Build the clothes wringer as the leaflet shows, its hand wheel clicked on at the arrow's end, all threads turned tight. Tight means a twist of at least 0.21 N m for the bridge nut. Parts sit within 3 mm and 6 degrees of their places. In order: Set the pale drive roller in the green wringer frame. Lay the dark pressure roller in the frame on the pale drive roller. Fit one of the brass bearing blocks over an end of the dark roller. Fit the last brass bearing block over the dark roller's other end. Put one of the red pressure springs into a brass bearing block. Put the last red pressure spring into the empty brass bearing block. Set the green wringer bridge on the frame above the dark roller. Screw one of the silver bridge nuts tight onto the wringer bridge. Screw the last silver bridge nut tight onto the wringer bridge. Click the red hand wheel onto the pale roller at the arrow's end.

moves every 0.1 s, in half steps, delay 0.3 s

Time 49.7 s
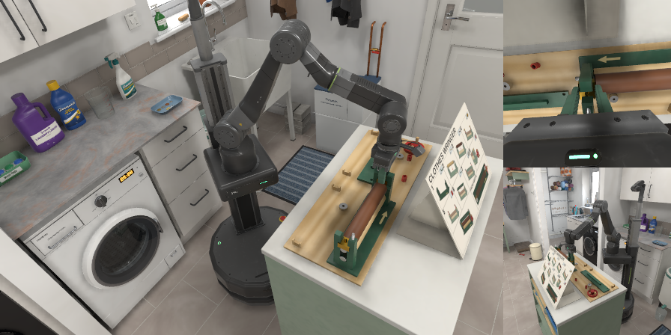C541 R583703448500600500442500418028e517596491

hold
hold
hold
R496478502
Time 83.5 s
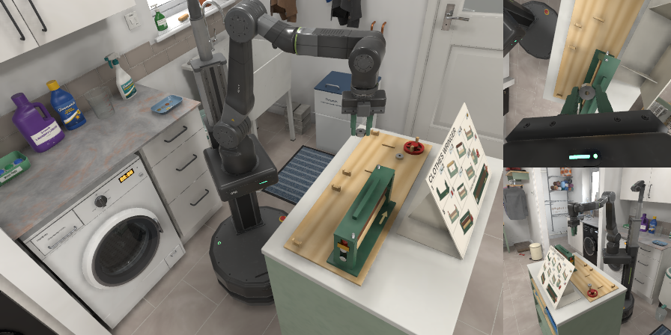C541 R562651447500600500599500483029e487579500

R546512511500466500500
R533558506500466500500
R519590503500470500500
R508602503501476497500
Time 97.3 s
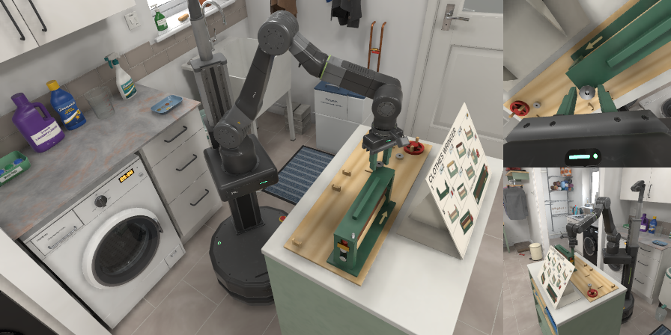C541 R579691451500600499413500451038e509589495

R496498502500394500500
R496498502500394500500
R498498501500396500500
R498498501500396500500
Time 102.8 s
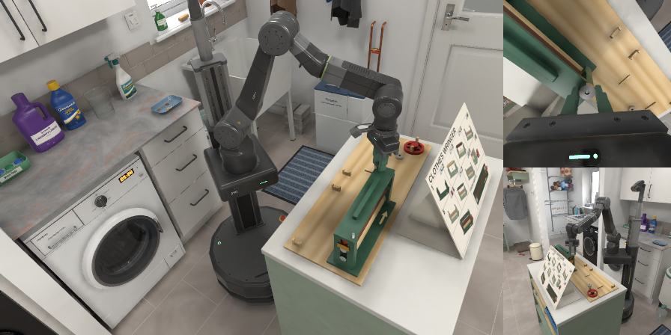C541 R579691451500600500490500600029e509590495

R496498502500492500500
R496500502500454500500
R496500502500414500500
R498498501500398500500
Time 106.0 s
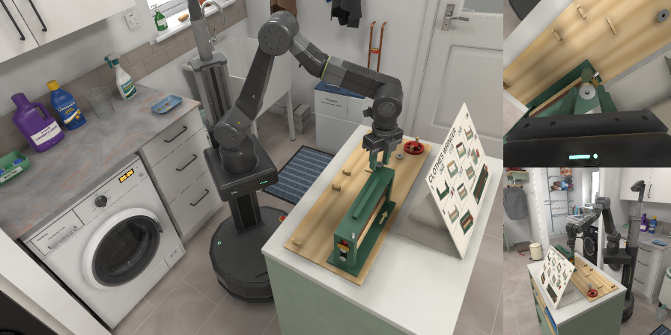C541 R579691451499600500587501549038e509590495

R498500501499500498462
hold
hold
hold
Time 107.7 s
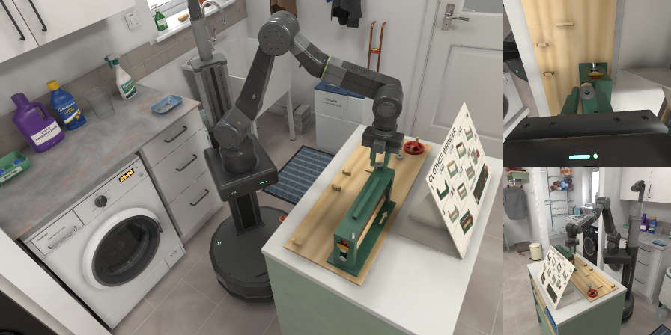C541 R579691451499600500584500446029e509590495

R498496501499604498500
R498496501497606499500
R498496501497606499500
R498496501499606498500
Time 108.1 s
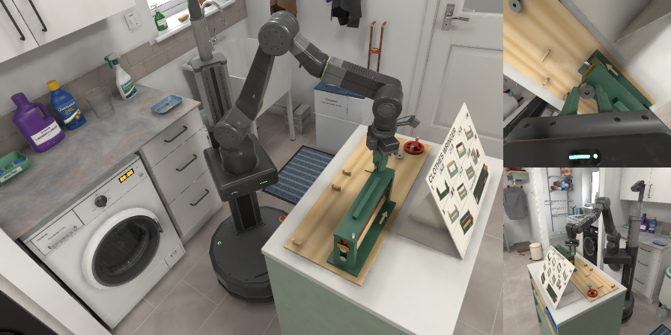C541 R579691451500600500510500400029e509590495

R498496501499606498500
R498496501500606500500
R498496501500606500500
R498496501499606498500
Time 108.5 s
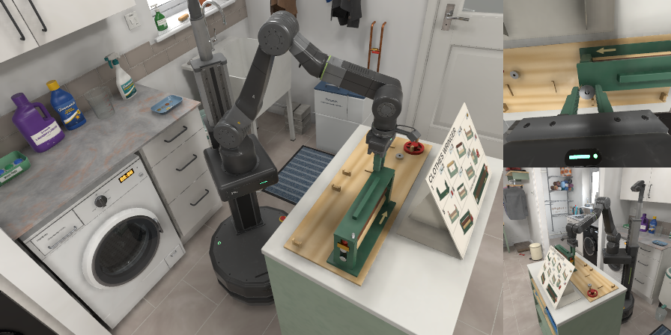C541 R579691451500600500434500425029e509590495

R498496501499606498500
R497496499500604500500
R497496499500604500500
R497496499499606498500
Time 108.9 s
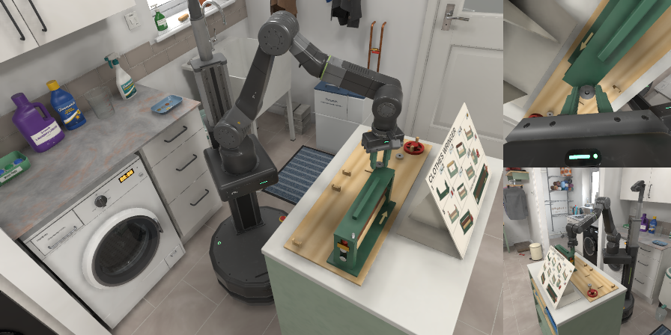C541 R579691451500600500400500496029e509590495

R498496501497606499500
R498496501498606501500
R498496501499606498500
R498496501499606498500
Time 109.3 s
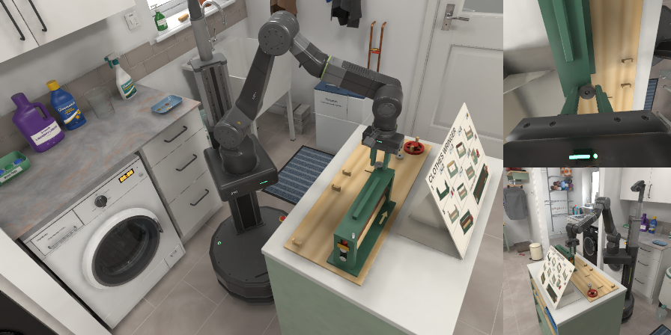C541 R579691451500600500428500569029e509590495

R497496499499598498510
R498496501499560498509
R498496501500520500500
hold
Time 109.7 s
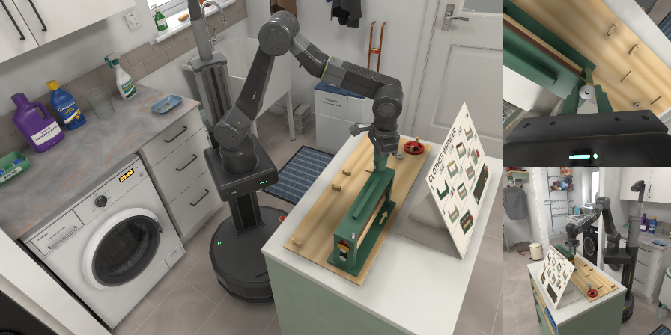C541 R579691451500600500500500600029e509590495

R496496502
R496498502
R496500502498494501500
R498500501500458500500
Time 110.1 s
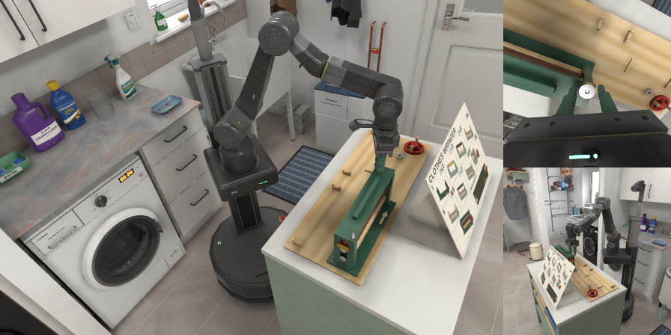C541 R579691451500600500517500599038e509590495

R498498501500420500500
R496498500500404500500
R496498502500402500500
R498498501500402500500
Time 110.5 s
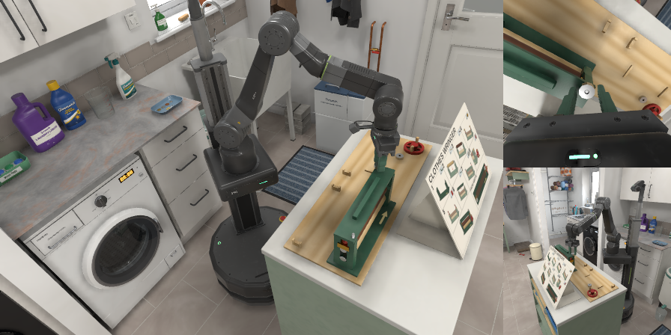C541 R579691451499600500495500600038e509590495

R498498501500402500500
R498498501500402500500
R496498502500402500500
R496498502500402500500
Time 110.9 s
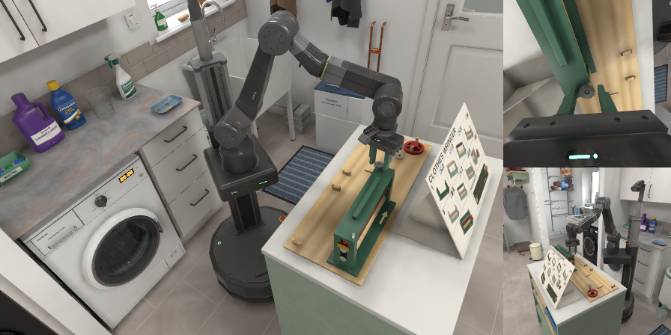C541 R579691451500600499428500569038e509590495

R497498499500400500500
R497498499501400502500
R498498501501402502500
R498498501500402500500
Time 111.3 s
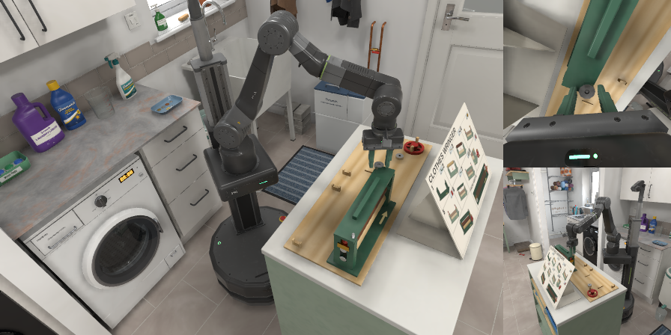C541 R579691451500600499400500501038e509589495

R496498502500402500500
R496498502500402500500
R498500501500402500500
R498500501500402500500
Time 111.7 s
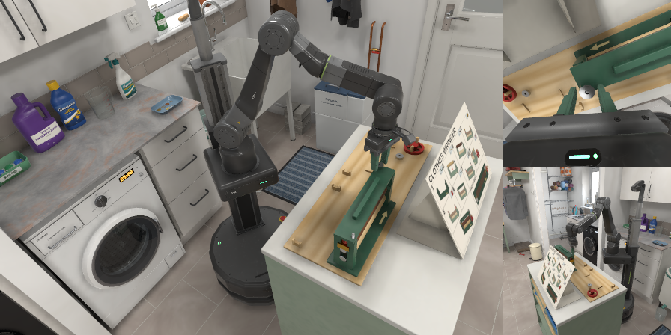C541 R579691450500600500427500432038e509590495

R498498501500400500500
R498498501500400500500
R496498502500408500500
R496498502500444500500
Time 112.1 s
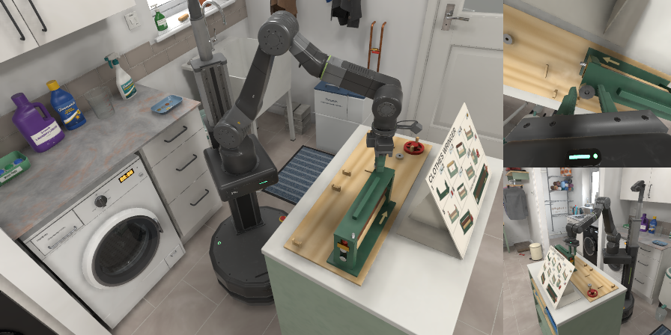C541 R579691451500600500484500401038e509590495

hold
R498498501500498500500
R498498501500500500492
hold
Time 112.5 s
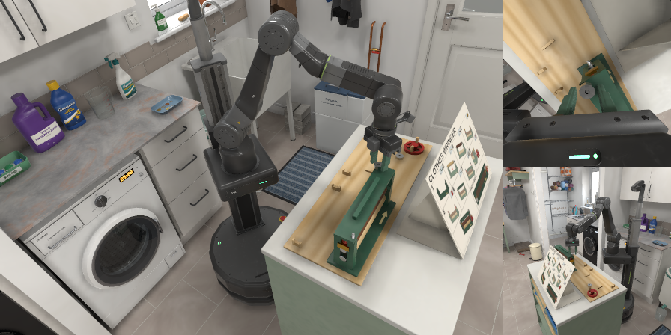C541 R579691451500600500545500411038e509590495

hold
hold
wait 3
R498498501500500500492
hold
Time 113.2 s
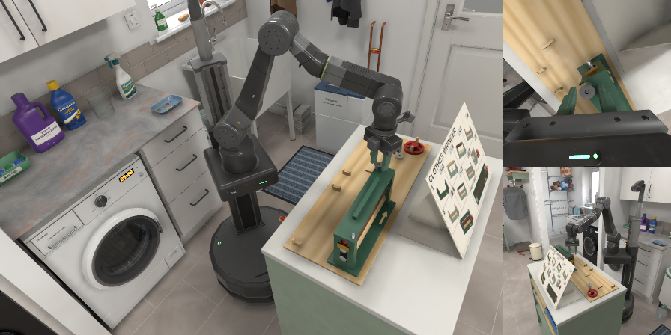C541 R579691451500600500545500411031e509590495

R498498501500500500492
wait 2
R498498501500542500500
R498498501500584500500
R498498501500596500500
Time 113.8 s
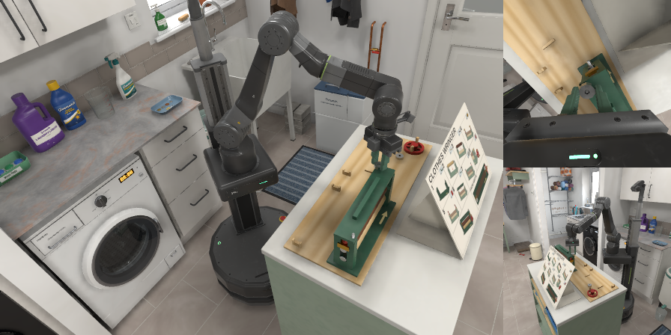C541 R579691451500600500545500411029e509590495

R498498501500596500500
R498498501499598498500
R498498501497598499500
R498498501500598500500
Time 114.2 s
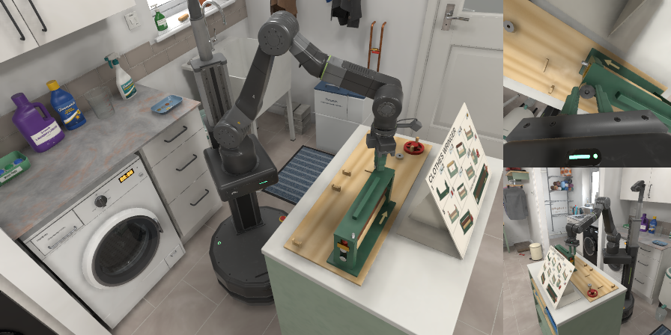C541 R579691451500600500497500400029e509590495

R498498501500598500500
R498498501500598500500
R498498501499598498500
R498498501499598498500
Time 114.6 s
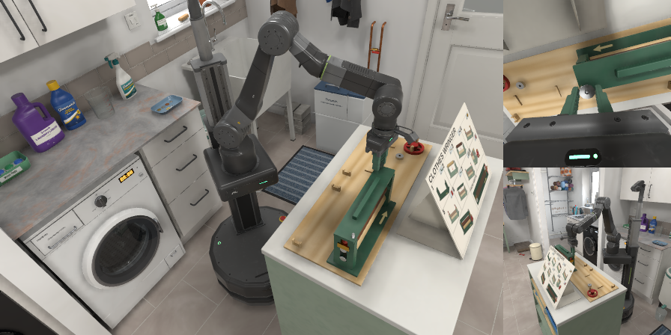C541 R579691451500600500430500429029e509590495

R498498501500598500500
R498498501500598500500
R498498501499598498500
R498498501499598498500
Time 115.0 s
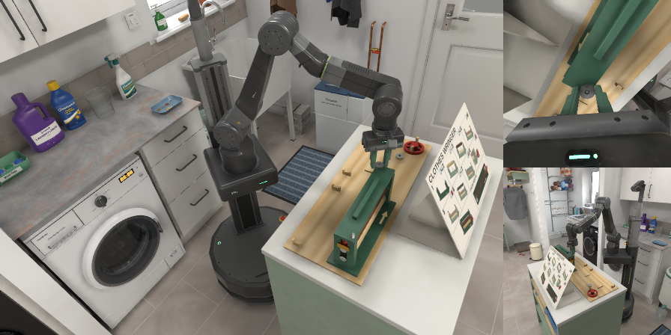C541 R579691451500600500400500505029e509590495

R498498501499598498500
R498498501499598498500
R498498501499598498500
R498498501499598498500
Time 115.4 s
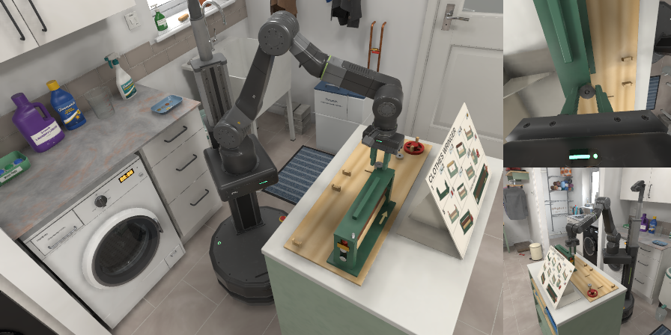C541 R579691451500600500431500572029e509590495

R498498501500592500500
R496498500500556500500
R496498502500520500500
hold
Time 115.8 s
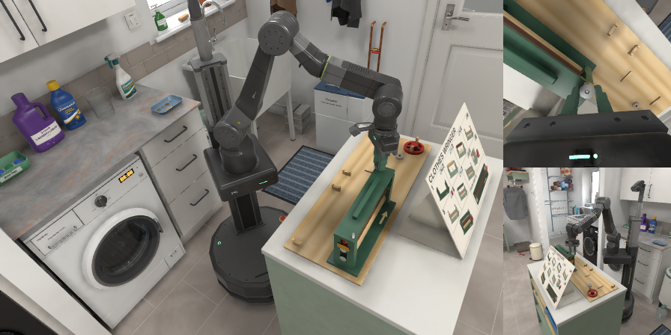C541 R579691451500600500497500600028e509590495

hold
R496498502500502500516
hold
hold
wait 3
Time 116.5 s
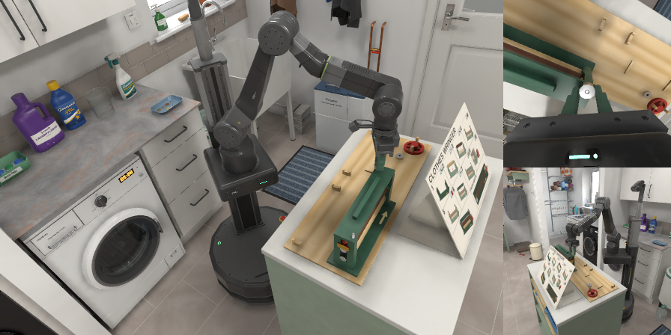C541 R579691451500600500513500599028e509590495

hold
hold
R498480501
R501462502500496500500
R509462516500484500500
